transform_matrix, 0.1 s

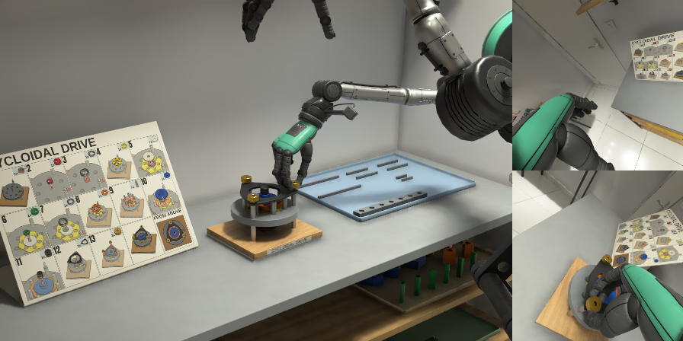R 492 -326 933, 0 -1 -100, 82 58 0, 17, tips 13 31 124, 24 64 125, 6 63 125, -10 40 60, -21 40 55. L 541 187 1365, 0 0 -100, -100 0 0, 96, tips 15 12 123, 21 -106 124, 4 -106 125, -13 -107 122, -28 -104 102. Base. Camera 624 1385 1572, -3 -94 -34, -100 3 0
right matrix: -0.575 0.818 0.003 0.492 0.818 0.575 -0.009 -0.326 -0.009 -0.003 -1.000 0.933; gripper: 0.017; thumb: 0.013 0.031 0.124; index: 0.024 0.064 0.125; middle: 0.006 0.063 0.125; ring: -0.010 0.040 0.060; little: -0.021 0.040 0.055
left matrix: 0.000 -1.000 -0.002 0.541 -1.000 0.000 0.005 0.187 -0.005 0.002 -1.000 1.365; gripper: 0.096; thumb: 0.015 0.012 0.123; index: 0.021 -0.106 0.124; middle: 0.004 -0.106 0.125; ring: -0.013 -0.107 0.122; little: -0.028 -0.104 0.102
base: 0.000 0.000 0.000

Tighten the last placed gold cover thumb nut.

right matrix: -0.159 0.987 0.009 0.492 0.987 0.159 -0.004 -0.323 -0.005 0.009 -1.000 0.935; gripper: 0.003; thumb: 0.017 0.046 0.119; index: 0.022 0.057 0.123; middle: 0.006 0.055 0.122; ring: -0.010 0.041 0.057; little: -0.021 0.040 0.053
left matrix: 0.000 -1.000 -0.001 0.540 -1.000 0.000 0.005 0.188 -0.005 0.001 -1.000 1.366
